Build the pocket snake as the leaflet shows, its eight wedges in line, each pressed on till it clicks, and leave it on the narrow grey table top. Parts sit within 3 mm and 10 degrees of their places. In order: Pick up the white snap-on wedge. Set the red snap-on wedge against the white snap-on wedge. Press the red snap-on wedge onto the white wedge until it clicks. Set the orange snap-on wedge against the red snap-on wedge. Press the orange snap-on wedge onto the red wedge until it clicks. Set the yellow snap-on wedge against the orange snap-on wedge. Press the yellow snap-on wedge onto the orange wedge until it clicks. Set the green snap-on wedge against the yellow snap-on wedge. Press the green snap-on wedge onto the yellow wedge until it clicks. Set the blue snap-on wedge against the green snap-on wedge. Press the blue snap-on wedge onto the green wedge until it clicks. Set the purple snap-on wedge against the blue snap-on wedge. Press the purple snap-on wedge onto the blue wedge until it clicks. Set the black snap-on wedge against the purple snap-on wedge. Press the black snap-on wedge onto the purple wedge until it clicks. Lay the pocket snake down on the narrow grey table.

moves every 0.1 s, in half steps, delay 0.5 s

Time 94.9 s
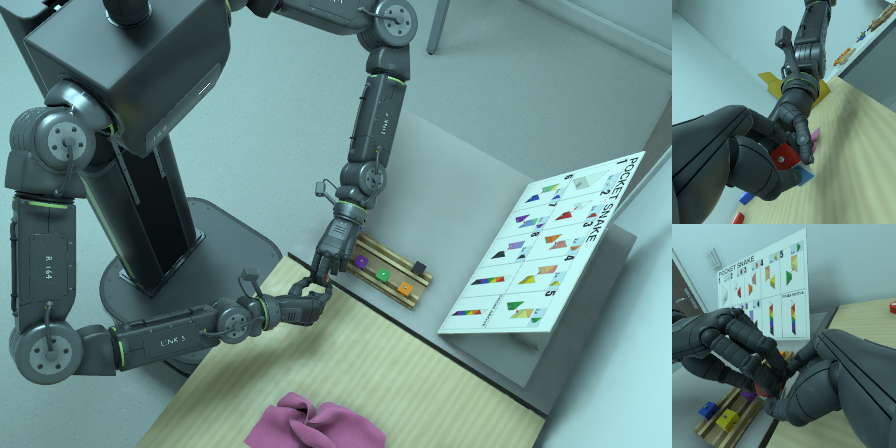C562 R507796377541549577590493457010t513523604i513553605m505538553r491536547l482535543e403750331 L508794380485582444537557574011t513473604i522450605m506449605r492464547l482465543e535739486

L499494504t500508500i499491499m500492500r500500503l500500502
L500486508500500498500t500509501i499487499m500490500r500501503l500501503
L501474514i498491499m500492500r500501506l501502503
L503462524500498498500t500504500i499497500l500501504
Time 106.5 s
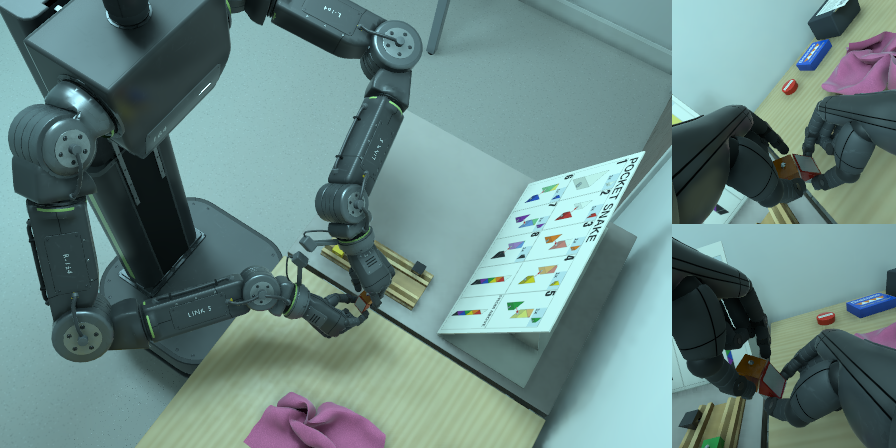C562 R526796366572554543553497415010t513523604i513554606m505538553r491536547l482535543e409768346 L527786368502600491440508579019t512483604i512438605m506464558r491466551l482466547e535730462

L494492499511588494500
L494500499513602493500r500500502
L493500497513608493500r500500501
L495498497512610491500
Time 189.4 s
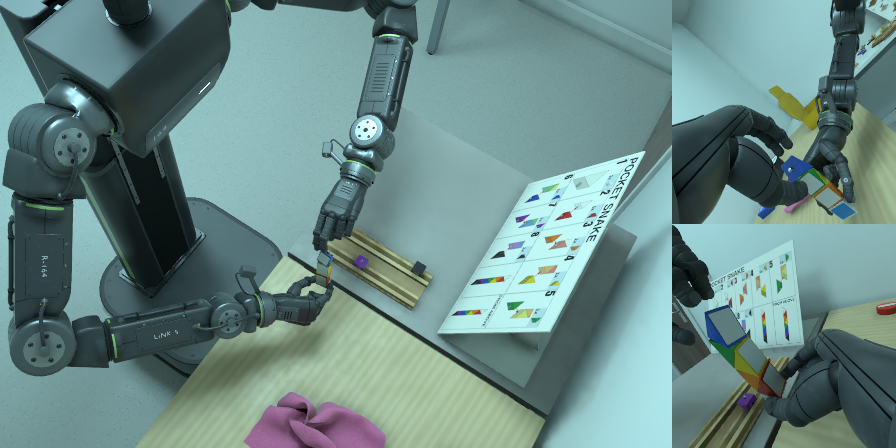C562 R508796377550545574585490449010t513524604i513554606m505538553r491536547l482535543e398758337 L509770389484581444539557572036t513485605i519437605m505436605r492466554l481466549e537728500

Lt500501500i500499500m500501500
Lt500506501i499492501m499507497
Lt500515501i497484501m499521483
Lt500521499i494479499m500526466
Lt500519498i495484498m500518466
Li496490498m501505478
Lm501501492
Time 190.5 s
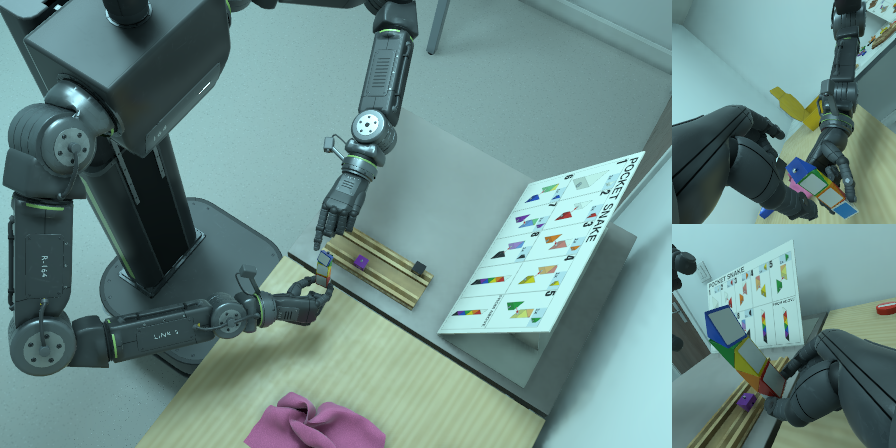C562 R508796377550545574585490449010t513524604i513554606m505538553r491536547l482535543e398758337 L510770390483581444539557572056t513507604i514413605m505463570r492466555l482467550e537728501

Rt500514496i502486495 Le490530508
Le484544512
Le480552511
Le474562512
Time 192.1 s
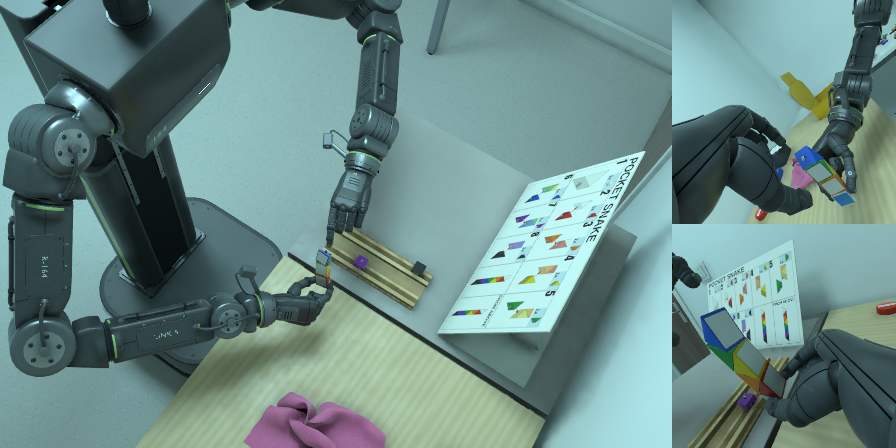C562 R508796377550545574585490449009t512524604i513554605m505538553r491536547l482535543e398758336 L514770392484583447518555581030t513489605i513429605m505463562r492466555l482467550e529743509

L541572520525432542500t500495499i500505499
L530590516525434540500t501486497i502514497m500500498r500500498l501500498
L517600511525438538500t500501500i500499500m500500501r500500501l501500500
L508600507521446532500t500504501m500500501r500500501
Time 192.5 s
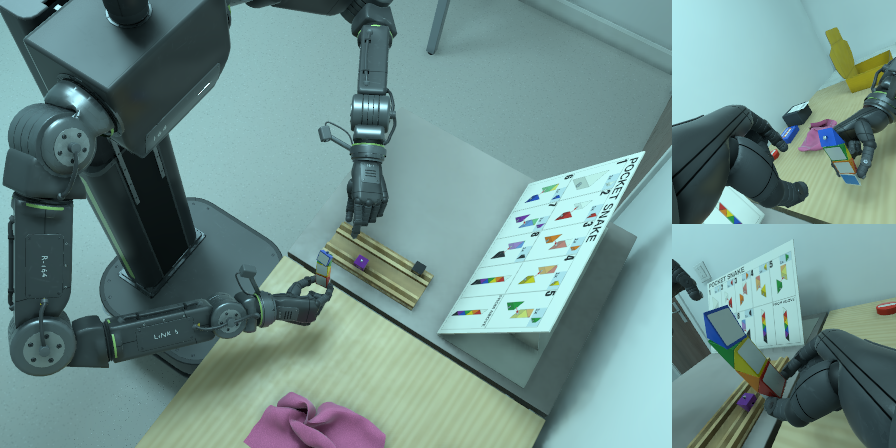C562 R508796377550545574585490449010t513524604i513554605m505538553r491536547l482535543e398758337 L522770397482587453473541587022t513485605i513436605m505463562r492466555l482467550e524748512

L498596502515460523500m500500501r500500501l500500501
L496582501509476514500
L496556501506488507500
L498530500t500501500
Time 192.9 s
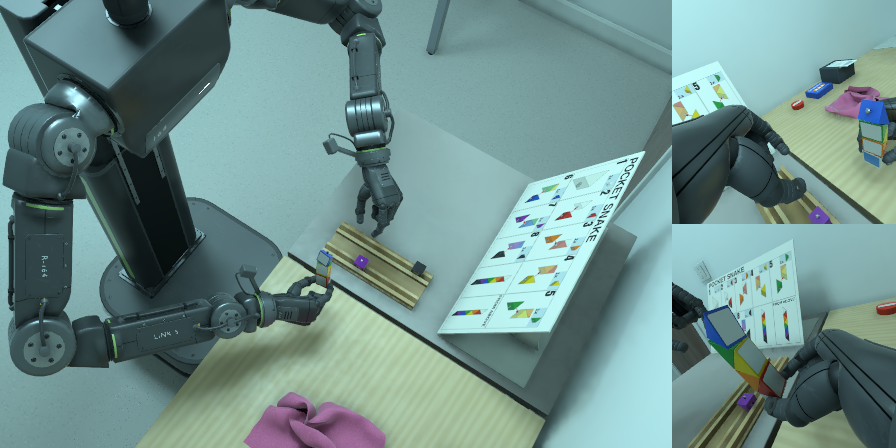C562 R508796377550545574585490449010t513524604i513554605m505538553r491536547l482535543e398758337 L530785400477588459429514569008t513476603i514446604m505464561r492466555l482467549e518758510

hold
hold
hold
L498504498
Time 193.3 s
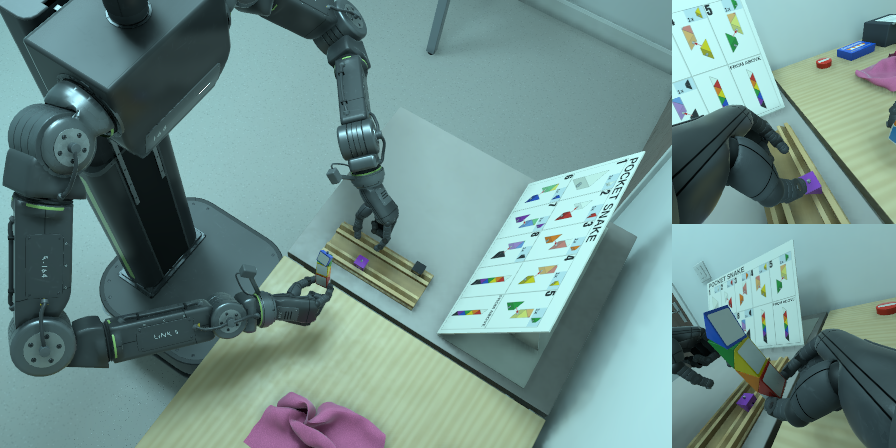C562 R508796377550545574585490449010t513524604i513554605m505538553r491536547l482535543e398758337 L530799401475588460417501556019t513483604i513438605m505464563r492466556l482467550e512765506

L495512495t500497500i500502500
L494524489498500500500t501492499i501507499m500500498r500500498l500500499
L491530486t500498500i500501500m499500500r500500499l500499500
L490534484t500502500m500500501r500500501l500499500
L488532484500502500500m500500501r500500501l500500501
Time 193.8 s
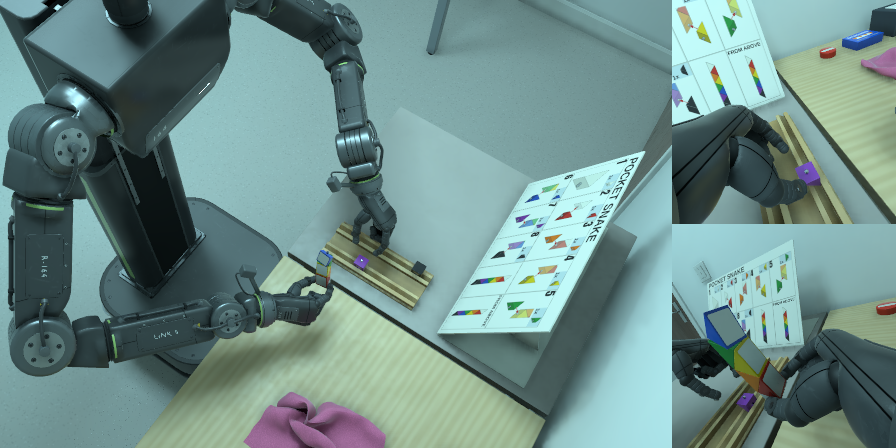C562 R508796377550545574585490449010t513524604i513554605m505538553r491536547l482535543e398758337 L530801400475589461416500555020t513483604i513438605m505464562r492466556l482467550e512766506

L489528488e497508484
L492522492t500498500i500501500
L495512495498500500500t500495500i500504500
L498506498
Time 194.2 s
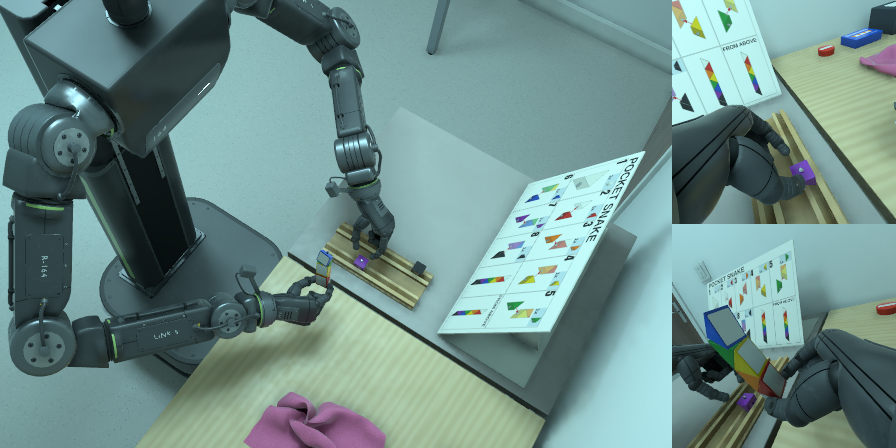C562 R508796377550545574585490449010t513524604i513554605m505538553r491536547l482535543e398758337 L529806398474588460416500555014t513479604i513441605m505464562r492466555l482467550e510768504

Lt500496500
L498500502498500500500t500496500i500504500
hold
Lt499500500i499500500
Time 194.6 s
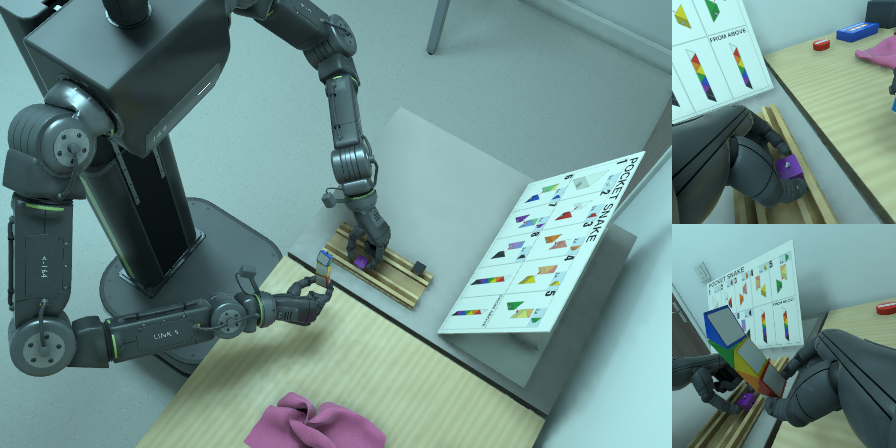C562 R508796377550545574585490449010t513524604i513554605m505538553r491536547l482535543e398758336 L528811396474588461417500556016t513480604i513440605m505464562r492466556l482467551e509770502

Lt500495499i500505499m500500499r500500499l500500499
Lt501489497i502511497m500500497r500500497l501500498
Lt501486496i502514496
Lm500500497l501500498
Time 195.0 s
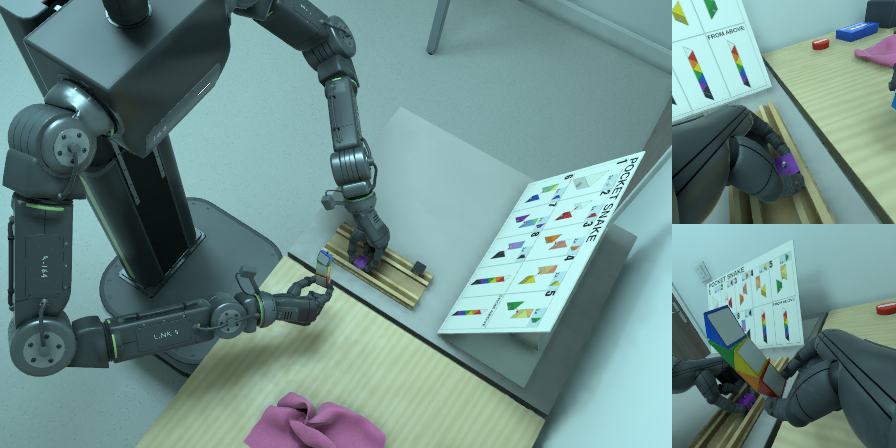C562 R508796377550545574585490449010t513524604i513554605m505538553r491536547l482535543e398758336 L528811396473588460417500556010t513476604i513443605m505464562r492466556l482467551e509770502

Lt501486496i502515496m500500497r500500498l501500498
L498496500r500500498
R507498496500502498500 L500482500i502514496m500500497r500500498l500500498
R516498488496506499500 L500464500
R532498479491512498500 L500432500502502498500m500500497r500500498l500500498
R547496469489518496500 L499406496505504495500
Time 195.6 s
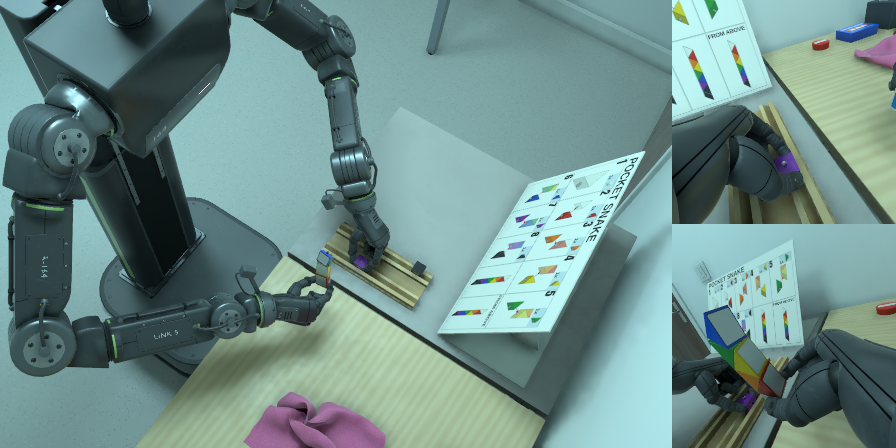C562 R508796377550545574585490449010t513524604i513554605m505538553r491536547l482535543e398758336 L528811396473588460417500556008t513475604i513444605m505464558r492466553l483467548e509770502

R555496463487522495500 L506384478513512483500
R559496461485524495500 L513376458523522473500m500499499r500499498l500499498
R559496459485524495500 L520374434531530463500e579440391
R557496461485524497500e540524524 L523376419534534460500e590410376
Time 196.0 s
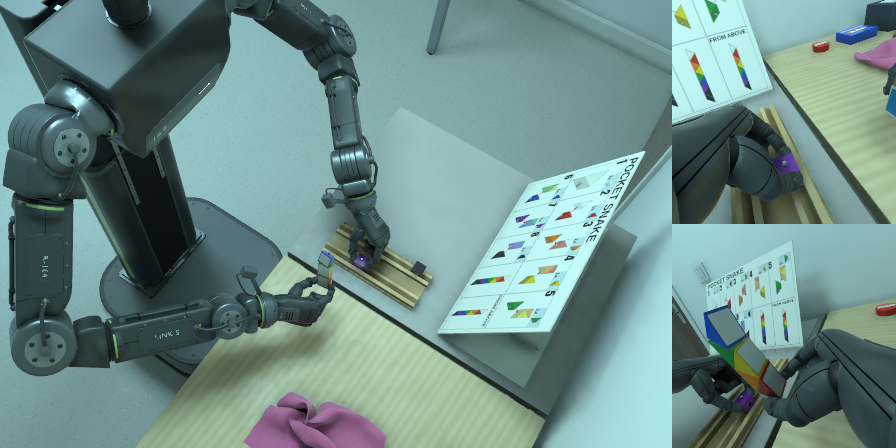C562 R510796375552546572584488447010t513524604i513554605m505538553r491536547l482535543e399759337 L528806396474588460417500556008t513475604i513445605m505464555r492467550l482467546e510769502

R546496467489520496500e535518521 L525390417532532458500e584388377
R534496478491516498500 L522410424529530463500r499499499l500499499e569384393
R518496488 L510444445519520473500e541412424
L499474466511510485500e521446455
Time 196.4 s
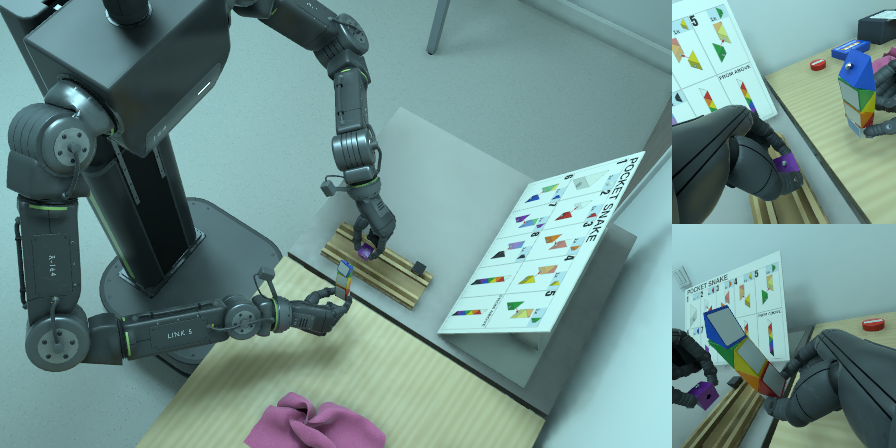C562 R520796369561549562577482439010t513524604i513554605m505538553r491536547l482535543e405764341 L529788392481593469422504562009t513475604i513445605m505463554r492466549l482467544e520762492

L492496483e507474478
L490504492e506484489
L493506495e505488495
Le505486497
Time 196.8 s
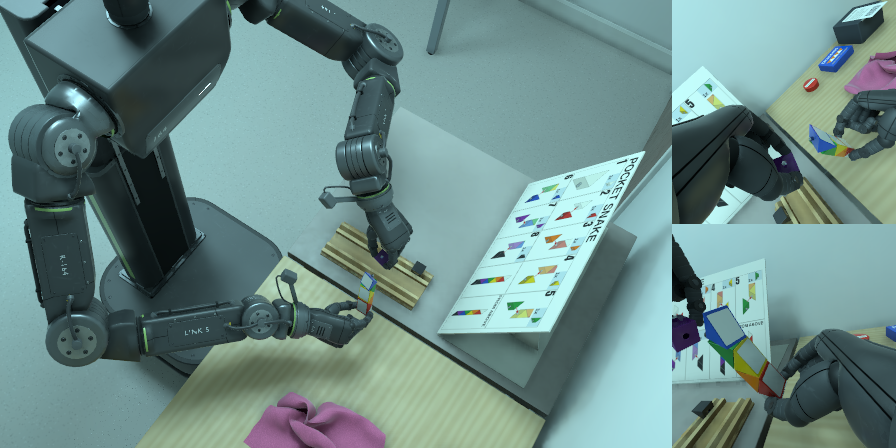C562 R528796363568552552570477432010t513523604i513554605m505538553r491536547l482535543e409766344 L534771378500600490437508577009t513475604i513445605m505463553r492465547l482466543e532744473

L496500501
hold
hold
hold
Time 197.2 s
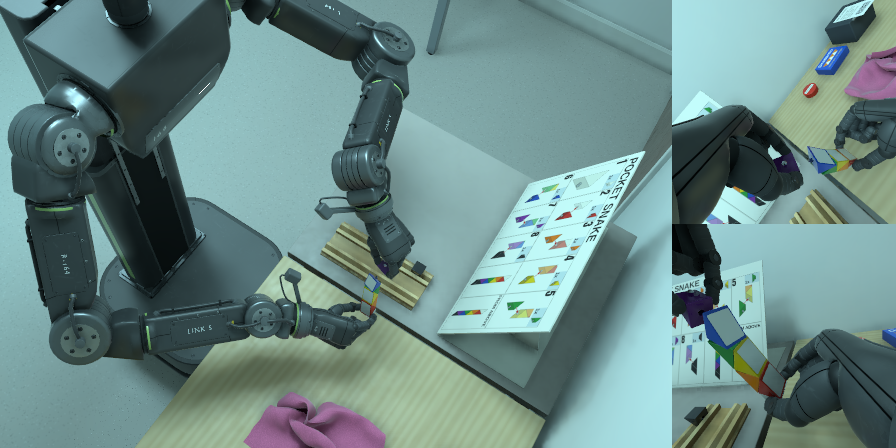C562 R528795363568552551569477432010t513523604i513554605m505538553r491536547l482535543e410766344 L533770374504600493439508579009t513475604i513445605m505463553r491465547l482465543e534740470

hold
L496500499498500500500
L493500497496498499500e503492497
L491502496e505488497
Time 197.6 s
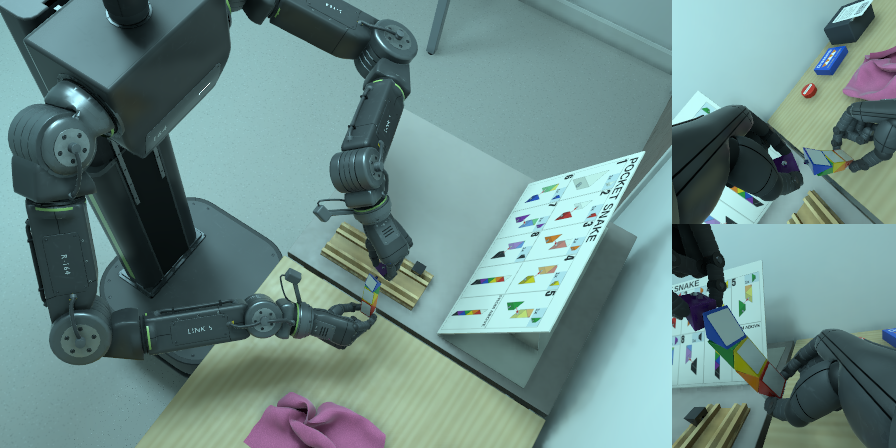C562 R528795363568552551569477432010t513523604i513554605m505538553r491536547l482535543e410766344 L533770374504600493439508579009t513475604i513445605m505463553r491465547l482465543e534739470

L493502497e505486497
L493504497e505484495
L493502497t502486496m500500499r500499500e505484493
L493502497e505482493
L493502497e503488495
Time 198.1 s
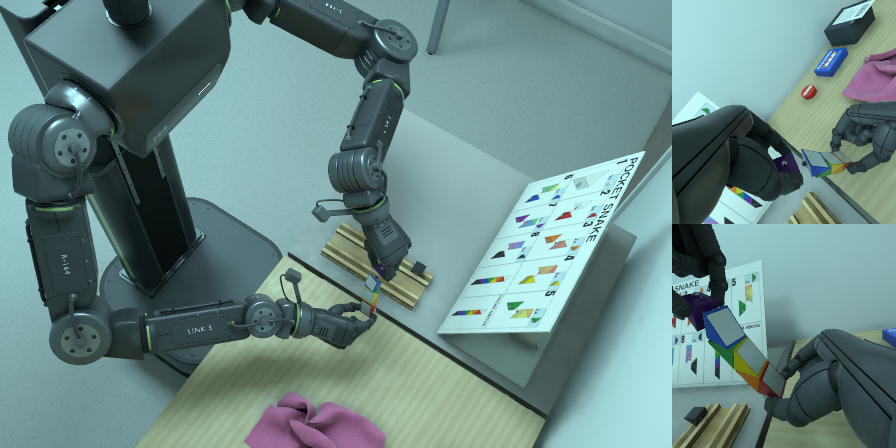C562 R528795363568552551569477432010t513523604i513554605m505538553r491536547l482535543e410766344 L532771374504600491438509578009t513475604i513445605m505463553r491465547l482465543e534738469

Le503488495
hold
hold
hold
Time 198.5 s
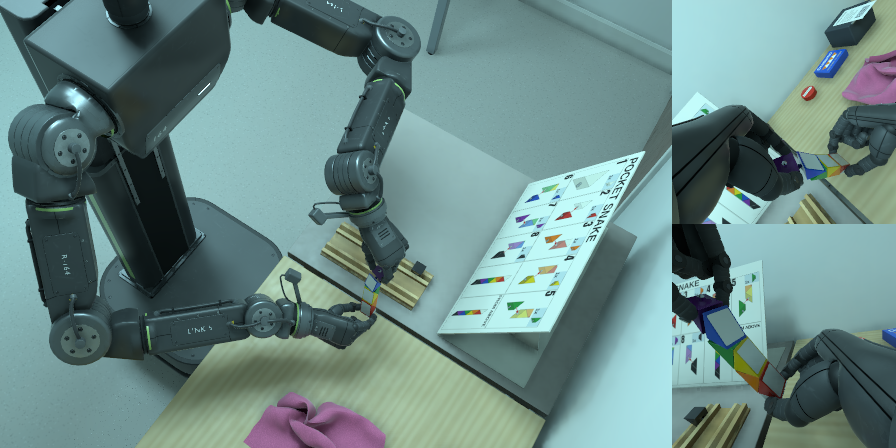C562 R528795363568552551569477432010t513523604i513554605m505538553r491536547l482535543e410766344 L531771373504600491438509578009t513475604i513445605m505463553r491464547l482465543e535735469

L498498502498500502500t502489497i501511497
Lt500496499i500504499
Lt500501500i500499500
Lt500501500
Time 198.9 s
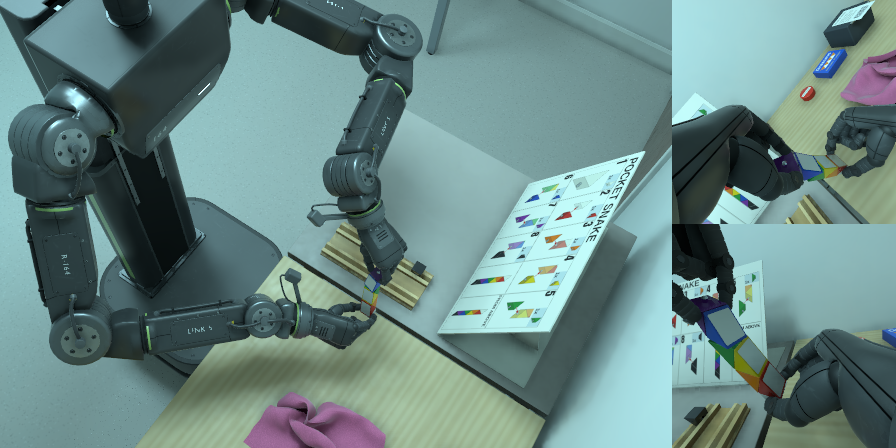C562 R528795363568552551569477432010t513523604i513554605m505538553r491536547l482535543e410766344 L531772372504600491438509578009t513475604i513445605m505463552r491464547l482465542e536734468

Lt500502500i501498500
Lt500502500i500498500
Lt500507500i500494500m500500502r500501501l500500501
Li500496500m500500505r500502503
L498490502i500497500m500501507r500501505l500501503
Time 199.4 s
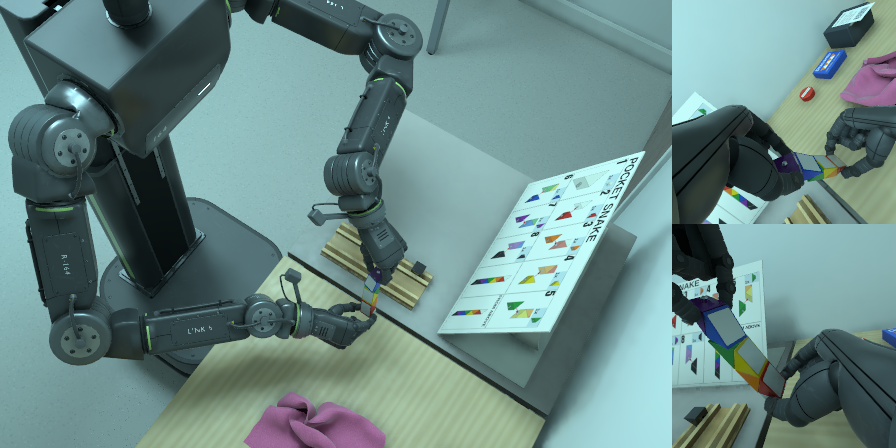C562 R528795363568552551569477432010t513523604i513554605m505538553r491536547l482535543e410766344 L531772372503600491438509578011t513477604i513443605m505463552r491464547l482465542e536734468

L498480502m500501506l501503504e506480499
L497468505i499500500m500500505r500500502l501502505e513460501
L497462505500504500500m500500503r500500502l500500503
L497462505502518498500l500500502
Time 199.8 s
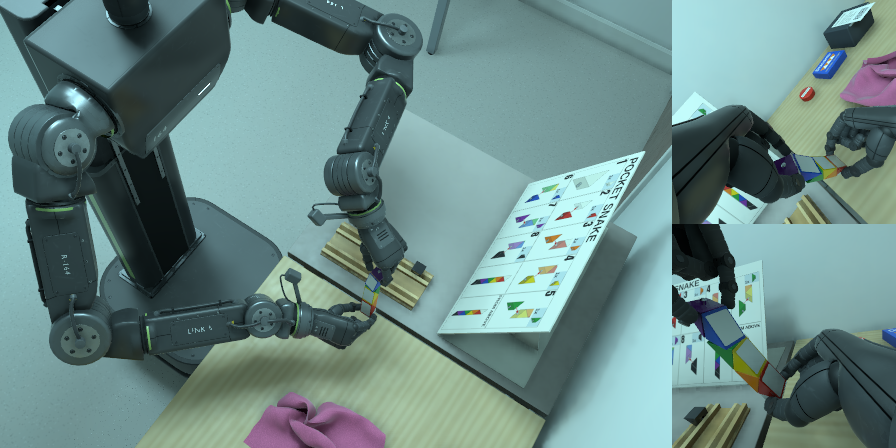C562 R528795363568552551569477432010t513523604i513554605m505538553r491536547l482535543e410766344 L531772372503600491438509578017t513481604i513439606m505463553r491465548l482465543e536734468

L497468503503538497500r500500502
L494480499507566494500r500500502l501500501
L493492497511588494500
L493498495510604492500l500500501
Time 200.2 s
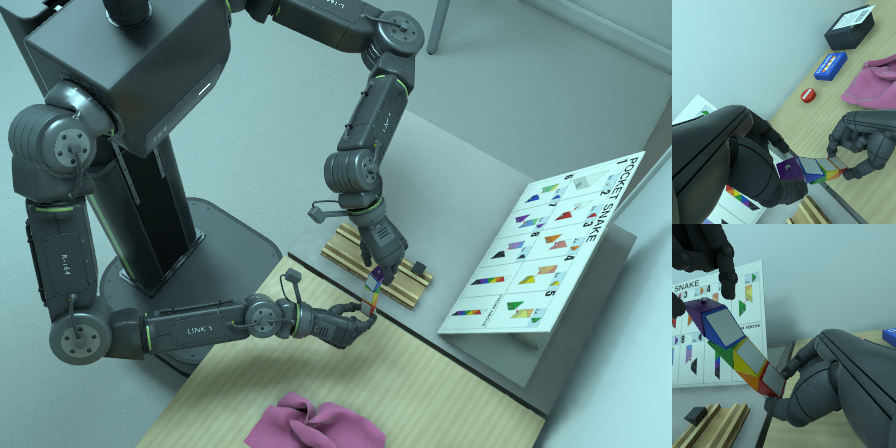C562 R528795363568552551569477432010t513523604i513554605m505538553r491536547l482535543e410766344 L531767373503600491438509578021t513484604i513437605m505463561r491466552l482467548e537729469

L495500495510610492500
L495500497510610492500
L495500497510610492500
L495498497510608492500
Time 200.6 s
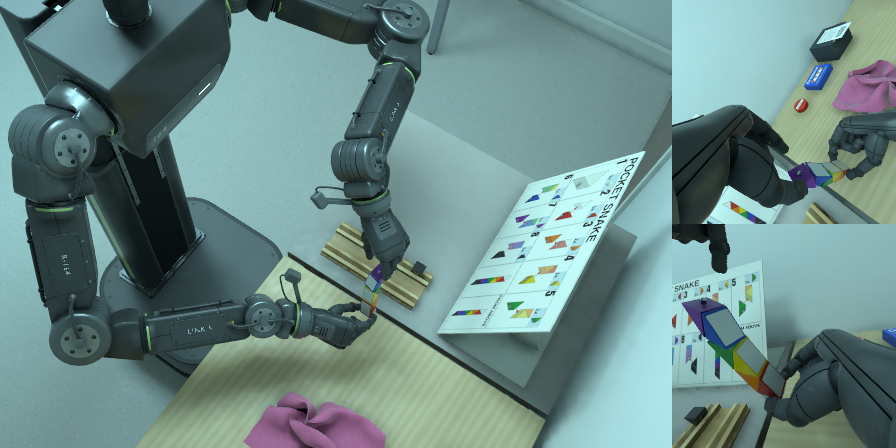C562 R528795363568552551569477432010t513523604i513554605m505538553r491536547l482535543e410766344 L530764373503600493461508592021t513484604i513437605m505464562r491466554l482467549e539725471

L496498499511602494500
L496498501507580494500e485494440
L496498501505556497500
L497498503503530497500
